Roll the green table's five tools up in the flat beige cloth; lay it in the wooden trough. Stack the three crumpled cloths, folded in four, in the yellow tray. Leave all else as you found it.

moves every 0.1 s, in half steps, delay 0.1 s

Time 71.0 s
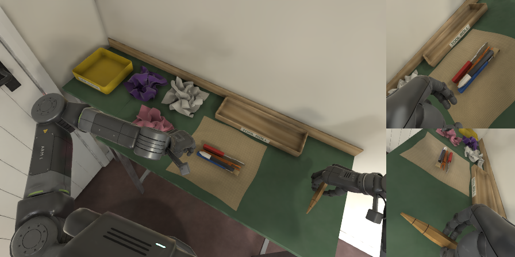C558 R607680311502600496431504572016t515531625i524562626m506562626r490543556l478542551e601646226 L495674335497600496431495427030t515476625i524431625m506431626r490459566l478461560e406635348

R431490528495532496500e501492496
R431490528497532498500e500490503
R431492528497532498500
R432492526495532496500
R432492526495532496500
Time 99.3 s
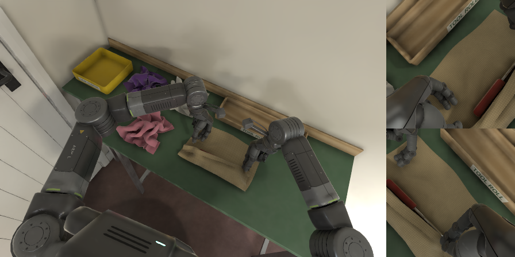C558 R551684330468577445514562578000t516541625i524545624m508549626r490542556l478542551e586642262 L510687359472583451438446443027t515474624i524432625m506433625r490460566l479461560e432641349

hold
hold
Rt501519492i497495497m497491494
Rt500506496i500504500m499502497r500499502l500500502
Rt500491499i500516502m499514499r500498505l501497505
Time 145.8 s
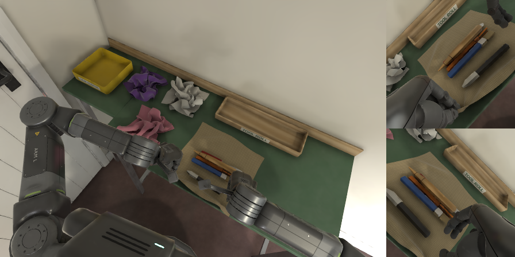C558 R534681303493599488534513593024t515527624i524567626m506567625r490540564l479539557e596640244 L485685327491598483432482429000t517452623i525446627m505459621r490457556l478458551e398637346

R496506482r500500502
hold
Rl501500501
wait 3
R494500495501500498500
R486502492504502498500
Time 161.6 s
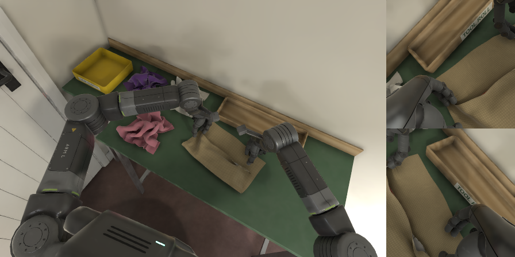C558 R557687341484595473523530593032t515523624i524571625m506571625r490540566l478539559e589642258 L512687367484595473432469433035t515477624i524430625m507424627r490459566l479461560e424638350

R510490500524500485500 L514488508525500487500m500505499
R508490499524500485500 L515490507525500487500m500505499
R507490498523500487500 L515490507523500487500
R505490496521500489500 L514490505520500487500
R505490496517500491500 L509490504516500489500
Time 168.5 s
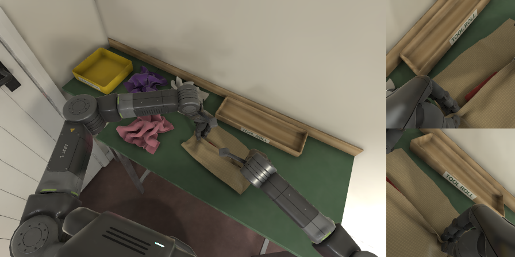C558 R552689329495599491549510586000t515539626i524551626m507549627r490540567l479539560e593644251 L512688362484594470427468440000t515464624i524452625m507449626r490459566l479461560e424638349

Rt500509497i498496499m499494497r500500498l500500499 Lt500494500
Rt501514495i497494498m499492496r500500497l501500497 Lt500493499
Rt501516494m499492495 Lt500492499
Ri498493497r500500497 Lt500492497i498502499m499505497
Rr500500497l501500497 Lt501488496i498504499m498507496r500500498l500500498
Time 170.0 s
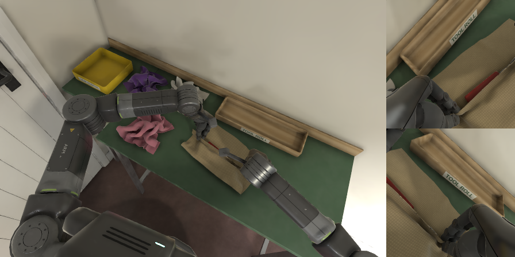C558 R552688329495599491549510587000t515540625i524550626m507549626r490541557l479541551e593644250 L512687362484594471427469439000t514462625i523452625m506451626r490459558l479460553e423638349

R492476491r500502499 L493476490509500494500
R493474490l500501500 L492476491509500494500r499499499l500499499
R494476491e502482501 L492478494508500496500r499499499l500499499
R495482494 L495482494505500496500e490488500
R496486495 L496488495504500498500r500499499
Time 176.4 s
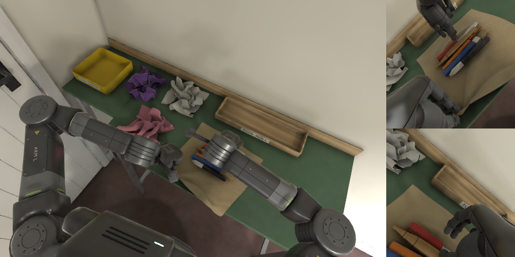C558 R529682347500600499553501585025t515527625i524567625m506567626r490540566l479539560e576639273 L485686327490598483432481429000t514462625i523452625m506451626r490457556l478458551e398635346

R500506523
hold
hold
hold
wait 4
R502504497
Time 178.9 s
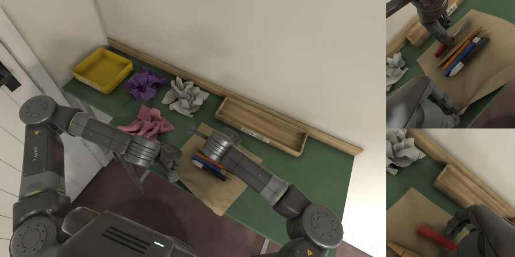C558 R531689352500600500553500585025t515527625i524567625m506567626r490540566l479539560e575643274 L485686327491598483432481429000t514462625i523452625m506451626r490457556l478458551e398635346

R507498508
R506498505
R505498504
R503496502
hold
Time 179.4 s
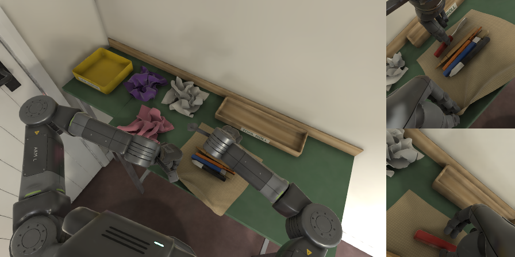C558 R532689354500600500553500585025t515527625i524567625m506567626r490540566l479539560e574643275 L485686327491598483432481429000t514462625i523452625m506451626r490457556l478458551e398635346

R501498498
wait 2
R503496500
R503494502500496500500
R505492506500492500500
R505492506500490500500
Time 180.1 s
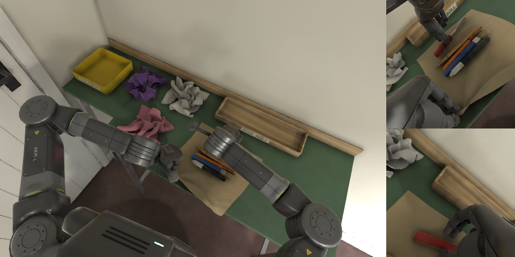C558 R532688355500600500552500585025t515527625i524567625m506567626r490540566l479539560e574643275 L485686327491598483432481429000t514462625i523452625m506451626r490457556l478458551e398635346

R507492508500490500500
R505492506500492500500
R504494505500494500500
R503494502502494501500
Re503494500
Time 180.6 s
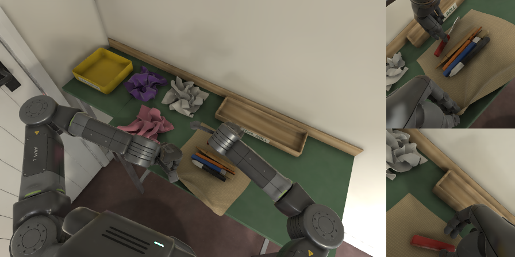C558 R534687357500600500546500589025t515527625i524567625m506567626r490540566l479539560e575642274 L485686327491598483432481429000t514462625i523452625m506451626r490457556l478458551e398635346

hold
hold
hold
hold
R495500496500494500500
R492500494500486500500
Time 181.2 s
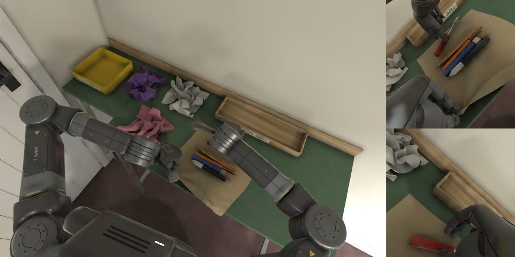C558 R534687357500600500544500590025t515527625i524567625m506567626r490540566l479539560e575642274 L485686327491598483432481429000t514462625i523452625m506451626r490457556l478458551e398636346

R487498490500478500500
R485498486500474500500
R487498485500474500500
R490500480500478500500
R494498478500486500500
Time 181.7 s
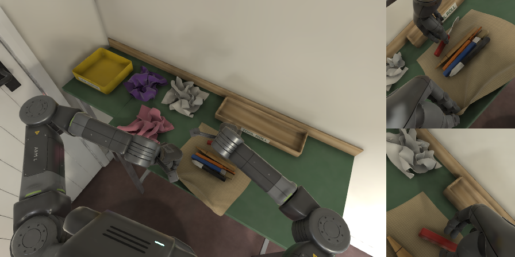C558 R531687355500600500526500597025t515527625i524567625m506567626r490540566l479539560e578643271 L485686327491598483432481429000t514462625i523452625m506451626r490457556l478458551e398636346

R496498479
R497498485
R499498489
hold
hold
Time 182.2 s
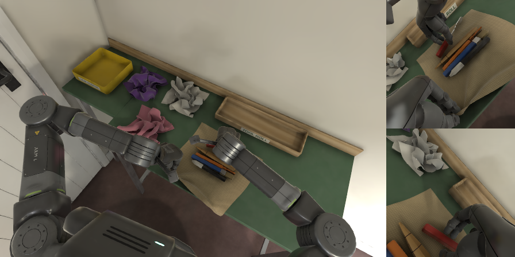C558 R530687351500600500522500598025t515527625i524567625m506567626r490540566l479539560e580643269 L485686327491598483432481429000t514462625i523452625m506451626r490457556l478458551e398636346

hold
R500500500
R502502501
R500506503
R502508504
R500506503
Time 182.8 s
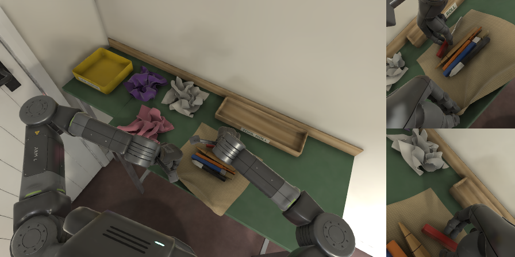C558 R530689352500600500522500598025t515527625i524567625m506567626r490540566l479539560e579644270 L485686327490598483432481429000t514462625i523452625m506451626r490457556l478458551e398636346

R502504501
R500500500
hold
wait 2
Rt500506500i500495500m500494500
hold
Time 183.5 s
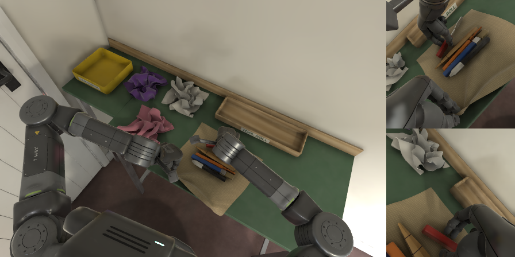C558 R530689352500600500522500598025t515527625i524567625m506567626r490540566l479539560e579644270 L485686327491598483432481429000t514462625i523452625m506451626r490457556l478458551e398636346

Ri500495500m500494500
Rt500505500i500495500m500494500
Rt500505500i500495500m500494500
Rt500501500i500494500m500499500
Rt500504498i500498499m500498498
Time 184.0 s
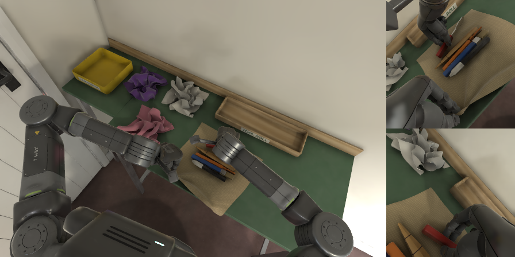C558 R530689352500600500522500598011t515533625i524559626m507559627r490540566l479539560e579644270 L485686327491598483432481429000t514462625i523452625m506451626r490457556l478458551e398636346

Rt501509497i499497498m500496497r500501498l500500499
Rt501514496i499497498m499494497r500500497l500500497
Rt501513496i499495498m499494498l501500497
Rr500500497
Rr500500497l501501497
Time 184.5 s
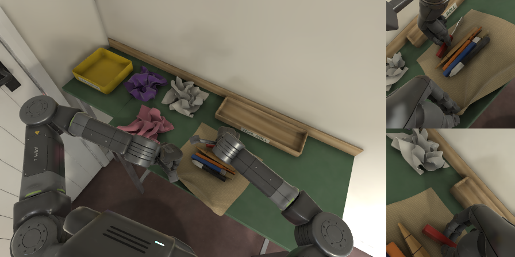C558 R530690352500600500522500598009t515535624i524559625m506559626r490540563l479539557e579644270 L485686327490598483432481429000t514462625i523452625m506451626r490457556l478458551e398636346

hold
Rr500500497
Rr500500497l500500498
R500496497 L500498497501498498500
R498486496r500501497l500500498 L500498497500498493500
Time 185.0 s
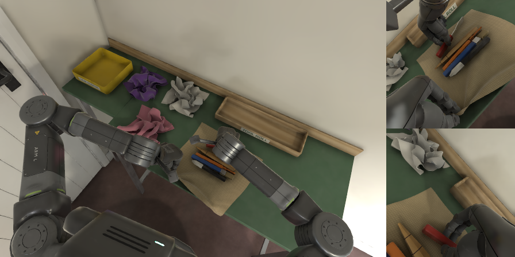C558 R530689352500600500522500598009t515535624i524559625m506559626r490540559l479540553e579644270 L485686327491598483432482429000t514462625i523452625m506451626r490457556l478458551e398636346

R496474492500502500500e499482502 L497498498498498486500
R486466482499508502500e496476505 L496498499496498479500
R477466470497514500500m500493497r499501499l500501499 L496496499495496474500
R466476459496522502500 L494498498496496472500
R459486451495528504500 L496498499498496473500
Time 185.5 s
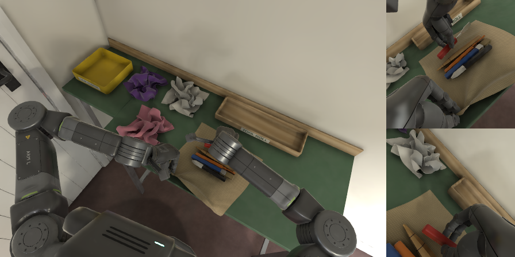C558 R526683347499600499531502595009t515535624i524559625m506559626r490541557l479541552e578640271 L485686327509598481432492427000t514462625i523452625m506451626r490457556l478458551e387639341

R459498448493528502500r500502499l500501499 L497500498497498478500
R464504452494524501500 L498500499496498479500
R474506462494518501500 L500498497497498485500
R482504474496512502500 L500498497497498490500
R493502487
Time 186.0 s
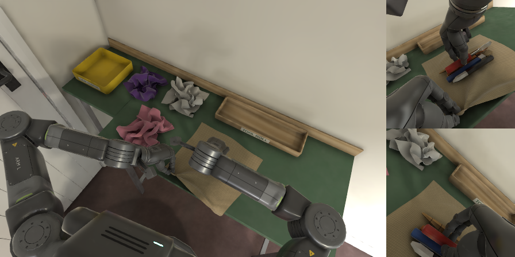C558 R518684337497600495548506588009t515535624i524559625m506559626r490543556l478542551e575640275 L485686327524595478432500426000t514462625i523452625m506451626r490457556l478458551e379642337

R498500493
hold
hold
R498500499
R500504497500502500500
R500508497e500498500
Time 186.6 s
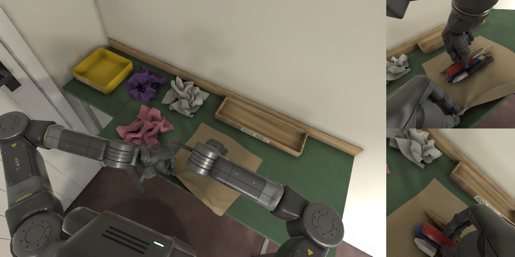C558 R517685336497600494549507587009t515535624i524559625m506559626r490543556l478542551e574641275 L485686327525594478433501426000t514462625i523452625m506451626r490457556l478458551e379643336

R500508497
R500506497
hold
R502500497
R502500497
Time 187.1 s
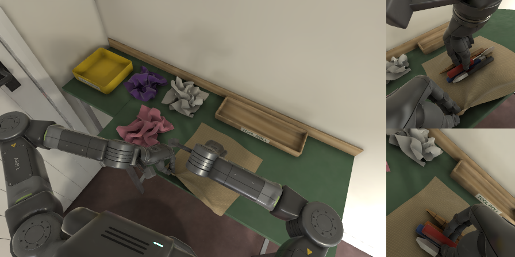C558 R517686336497600494550507587009t515534624i524559625m506559625r490543556l478542551e574641275 L485686327525594478433501426000t514462625i523452625m506451626r490457556l478458551e379642336

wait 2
Rt500506498i499497499m500497499
Rt500501500i500500501m500499500
Rt500499500i500501500m500501500
Rt500499500i500502500m500502500
Rt500498500i500503500m500503500
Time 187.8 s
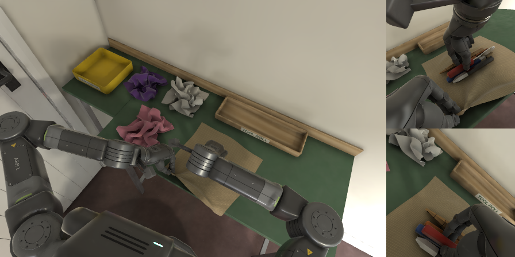C558 R517686336497600494550507587012t515532625i524560626m506559626r490543556l478542551e574641275 L485686327525594478433501426000t514462625i523452625m506451626r490457556l478458551e379642336

Rt500498500i500503500m500503500
Rt500498500
Rm500503500r500499501l500500501
Rm500502500r500499502l500499501
Rm500501500r500498506l501498505
Ri500501500r500499504l500499503
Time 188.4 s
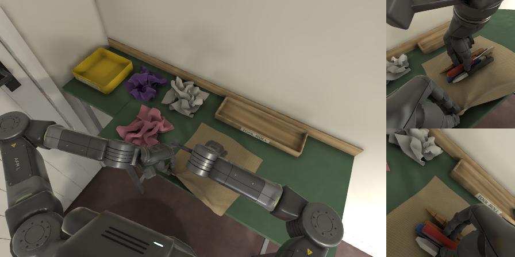C558 R517687336497600494550507587018t515530625i524563625m507564626r490542557l478541552e574641275 L485686327525594478433501426000t514462625i523452625m506451626r490457556l478458551e379642336

Rr500499503l501498504
Rr500500502l500499505
hold
Rr500500502
R500496497r500500502
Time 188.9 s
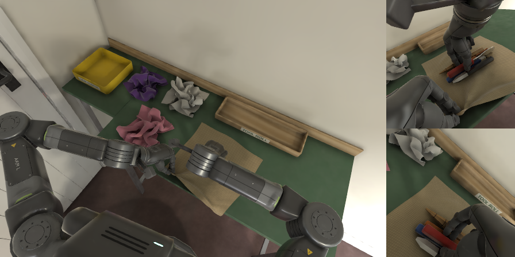C558 R517687336497600494550507587019t515530625i524564625m507564626r490541562l478539559e574641275 L485686327525594478433501426000t514462625i523452625m506451626r490457556l478458551e379642336

R500484497r500500502
R501468496r500500502
R508456486502498501500r500500502l501500500 L501496498502502504500
R519454472500496503500 L501496498503502510500
R533462457498492506500r500499501 L505496496503502515500
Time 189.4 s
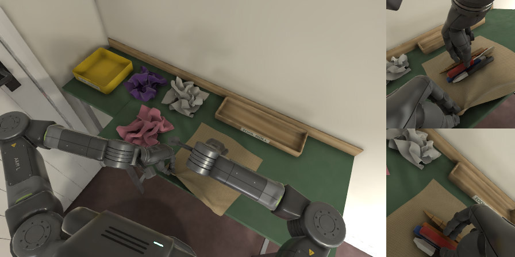C558 R517680335496600494549507587019t515530625i524564625m507564626r490541565l479539559e576638273 L485686327523595478432500427000t514462625i523452625m506451626r490457556l478458551e380642337

R540472445498490506500 L505498496504502518500
R540484438500490507500 L505498496504502518500e535482520
R537492432498490506500 L502498497504502518500
R531500430498490506500 L502496497504502518500
R527504428498490506500e544506433 L501498498502502517500
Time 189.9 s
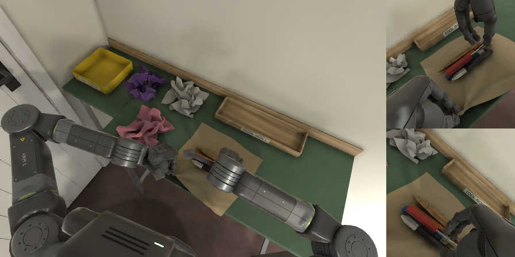C558 R527676321492599493541510591019t515530625i524564625m507564626r490540566l479539559e589638259 L485686327509598481431492428000t514462625i523452625m506451626r490457556l478458551e389638342

R525506431499490504500 L504498498502502514500
R523506437498490503500 L502498497502502514500
R516504452 L501496498503500510500
R511502466499496502500 L500498497502500507500
R503500482
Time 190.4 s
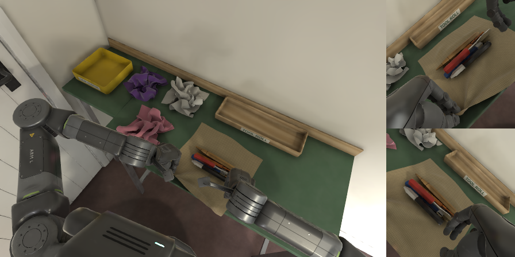C558 R532677306489599491534512593019t515530625i524564625m507564626r490540566l479539559e596640245 L485686327497598482432485428000t514462625i523452625m506451626r490457556l478458551e395637344

R500500493
L500498500
hold
hold
R500498497t500495500i500505500m500505500 L502490501
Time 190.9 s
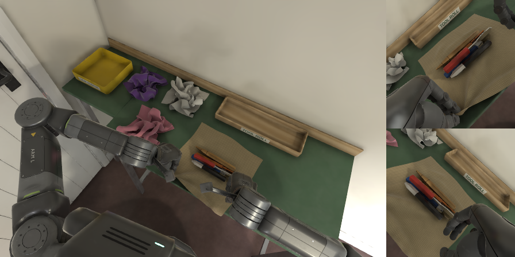C558 R533678305489599491533513593019t515530625i524564625m507564626r490540566l479539559e596640244 L485686327496598483432485428000t514462625i523452625m506451626r490457556l478458551e395637345

R498496496t500489500i500510500m500510500 L505482506498500499500
R498494493t500488500i500511500m500512500 L509472514498500496500
R496494492i500508500 L513468520496500495500
R496494492 L515466524496498495500
R496494492 L518466526496498495500
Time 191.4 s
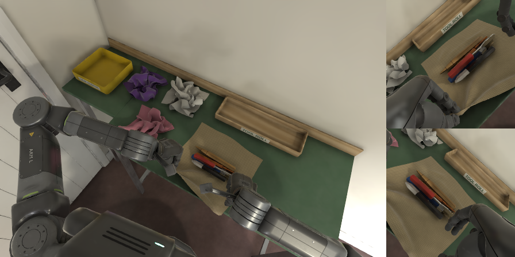C558 R532677303489599491533512593042t515518625i524575625m507576626r490540566l479539559e596640244 L488680331499598481432485428000t514462625i523452625m506451626r490457556l478458551e395635344

L518470526498498493500
R496496495 L516474525498500493500
R496496495 L511480519498500496500
L509486512
L505492504500500497500
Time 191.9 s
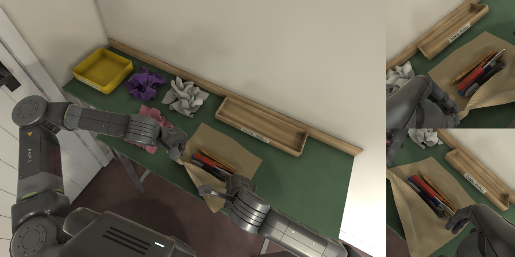C558 R531676302489599491533513593044t515518625i524576625m507577626r490540566l479539559e596639244 L492674337503598478432486428000t514462625i523452625m506451626r490457556l478458551e396634345

hold
hold
hold
R491500498504504501500
R480504500507510500500
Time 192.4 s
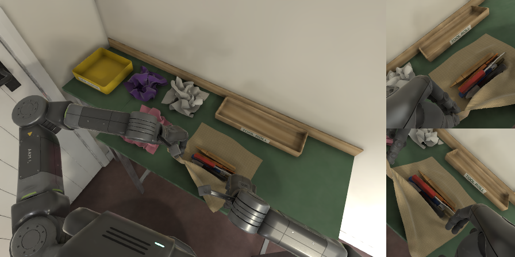C558 R531676302489599491534512593044t515518625i524576625m507577626r490540566l479539559e596639244 L492674337504598478432487428000t514462625i523452625m506451626r490457556l478458551e395634345

R467508500510518503500
R459510504513522503500
R458516506516524502500
R461522505516522502500
R466528504513520503500
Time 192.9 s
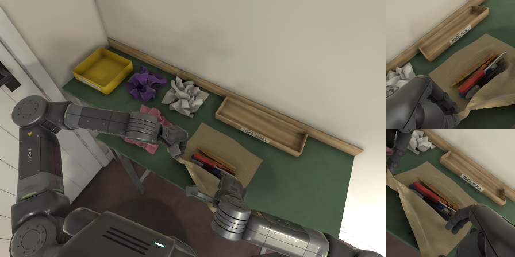C558 R524679304486599502547505588044t515518625i524576625m507577626r490540566l479539559e592641253 L492674337504598478432487428000t514462625i523452625m506451626r490457556l478458551e395634345

R472530504510516503500e475520536
R480534503508512503500
R489534501504506501500
R496528499
R498518499
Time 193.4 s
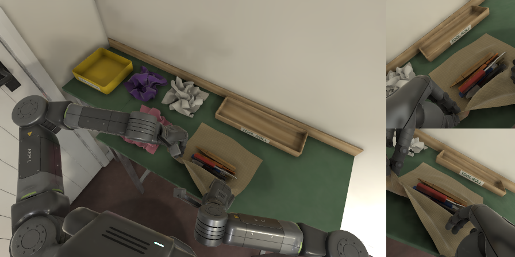C558 R517687305485598512558499582044t515518625i524576625m507577626r490540566l479539559e586648261 L492674337504598478432487428000t514462625i523452625m506451626r490457556l478458551e395634345

R500508497502502501500
hold
R500500497500500500500
hold
R501498498
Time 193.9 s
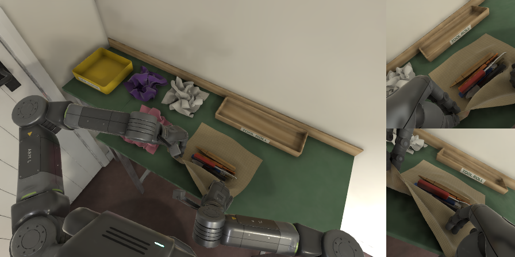C558 R517690306485598512558498581044t515518625i524576625m507577626r490540566l479539559e586650261 L492674337504598478432487428000t514462625i523452625m506451626r490457556l478458551e395634345

hold
R498494499500502500500t500506500i500495500m500494500
R496490499500504500500e494482511 L500498500498498496500
R494486501501510498500i500495500e489468521 L498498499495498494500
R492482501504518498500t500505499m500498499e480458533 L498498499494498491500
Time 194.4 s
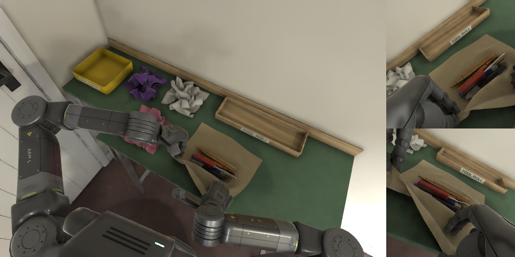C558 R517689306486598513560499580034t515522625i524572625m507572626r490540566l479539559e586648262 L492674337506597477432487428000t514462625i523452625m506451626r490457556l478458551e395634344

R487486500505524496500t500501500m500499500e466458544 L498496499496498489500
R487490500508528493500e456458552 L497496500496498489500
R490496500506530492500t500498500e451462551 L498498499494498491500
R494502501507532490500t500499500e451468548 L498500499495498494500
R496506502506532492500e450466542 L500498497496498495500
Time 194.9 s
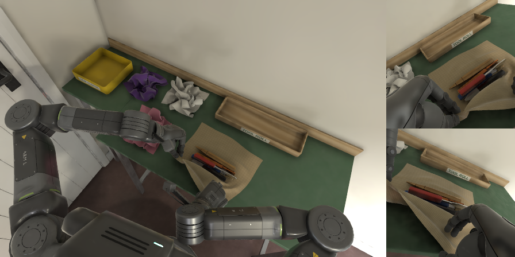C558 R514687307495598521578491562032t515523624i524571625m507570626r490540566l479539559e574637275 L492674337515595473432490427000t514462625i523452625m506451626r490457556l478458551e390636342

R497510500506530492500e451458538 L500498497498500496500
R500508500505524494500e457458527 L500496497498500496500
R501504498504518495500e465468519
R501500498502510497500
R501500498
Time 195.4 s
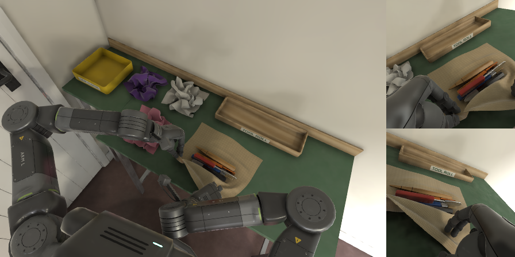C558 R514689307505597524587484546032t515523624i524571625m507570626r490540566l479539559e565629281 L492674337517594471432490427000t514462625i523452625m506451626r490457556l478458551e388637342

L502498497
hold
hold
hold
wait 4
R496498502e492486504
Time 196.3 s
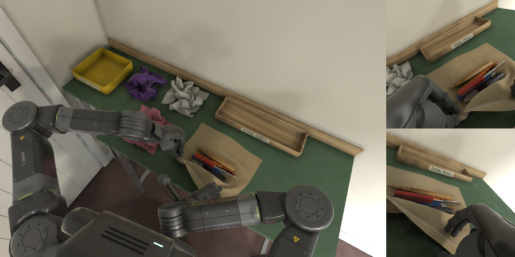C558 R514689307505597524587484546032t515523624i524571625m507570626r490540566l479539559e565629281 L492674337517594471432490427000t514462625i523452625m506451626r490457556l478458551e388637342

R492498507500498500500e486478505
R486498515500496500500e485474506
R488498519500494500500e485478503
R496500522e494484501 L502498497
R509498522
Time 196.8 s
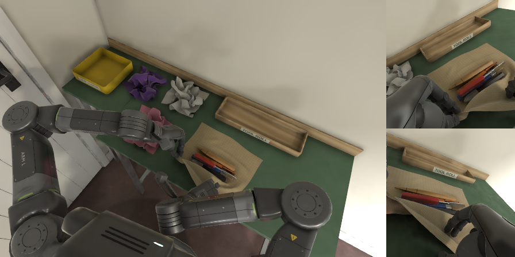C558 R512690311504597524586484548032t515523624i524571625m507570626r490540566l479539559e562623282 L492674337517594471432490427000t514462625i523452625m506451626r490457556l478458551e389637342

R517498523
R520496520500498500500
R521498509499490502500
R524498495498482503500
R525500484496476505500
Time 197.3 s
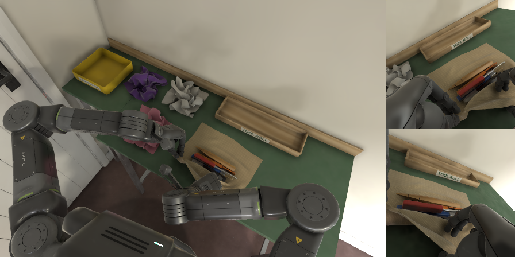C558 R516690316503597524584485552032t515523624i524570625m507570626r490540566l479539559e568622278 L492674337517594471432490427000t514462625i523452625m506451626r490457556l478458551e389637342

R524500478495474506500
R523500477496474505500
R520498477496476502500
R515498481496482502500
R508498486496488502500e518490476
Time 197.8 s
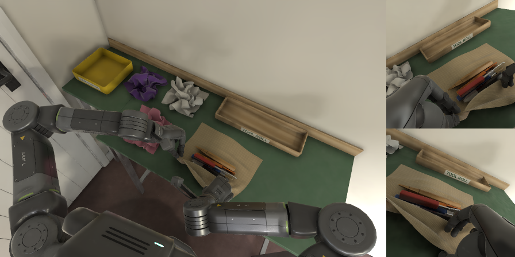C558 R521690311495598520572489568032t515523624i524570625m507570626r490540566l479539559e578621269 L492674337517594471432490427000t514462625i523452625m506451626r490457556l478458551e389637342

hold
R501498496
hold
hold
R500500500496500499500
R500502500491500498500
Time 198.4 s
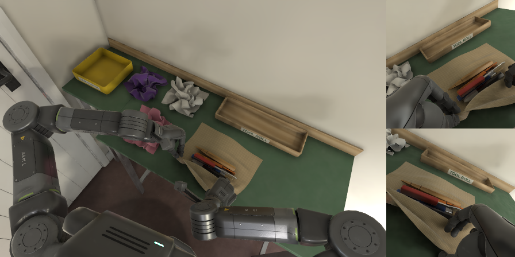C558 R522690310493598518569491572032t515523624i524570625m507570626r490540566l479539559e580620266 L492674337517594471432490427000t514462625i523452625m506451626r490457556l478458551e389637342

hold
R500498500
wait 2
L500498497
Rt500504500i500495500m500495500
Rt500505500m500494500
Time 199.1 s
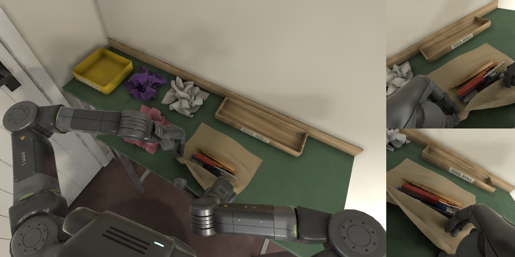C558 R522690310494599514569494572032t515523624i524570625m507570626r490540566l479539559e580619266 L492674337517594471432490427000t514462625i523452625m506451626r490457556l478458551e389637342

Ri500494500m500494500
Rt500504500i500494500m500494500
Rt500504500i500494500m500494500
Rt500504500i500494500m500494500
Rt500504500i500494500m500494500
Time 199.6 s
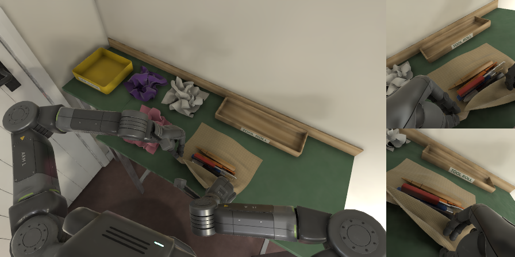C558 R522690310494599514569494573015t515530624i524561626m507560626r490540566l479539559e580619266 L492674337517594471432490427000t514462625i523452625m506451626r490457556l478458551e389637342

Rt500504500i500494500m500494500
Rt500504500i500494500m500494500
Rt500505500i500494500m500494500
Rt500505500i500494499m500494499
Rt500505500i500493498m500494499
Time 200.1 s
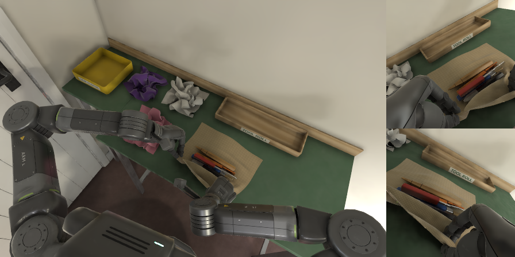C558 R522690310494599514569494573001t515536624i524553626m507552626r490540566l479539559e580619266 L492674337517594471432490427000t514462625i523452625m506451626r490457556l478458551e389637342

Rt500505500
Rt500506500
hold
Rt500508498i498499500m499495498
Rt501512496i497496499m499493497r500500498l500500498
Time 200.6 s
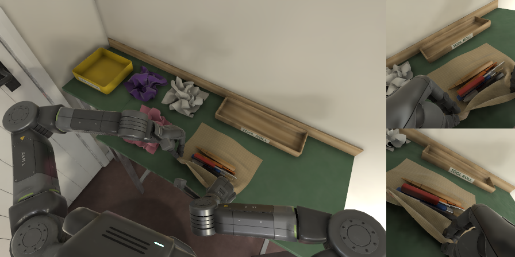C558 R522690310494599514569494573000t515538626i525549625m507550626r490540566l479539559e580619266 L492674337517594471432490427000t514462625i523452625m506451626r490457556l478458551e389637342

Rt501514495i497495498m499492496r500500497
Rt501510496i499496498m499494497l501500497
Rt500509497i499497499m499495498r500500497
Rr500500497l501500498
Rl500501498
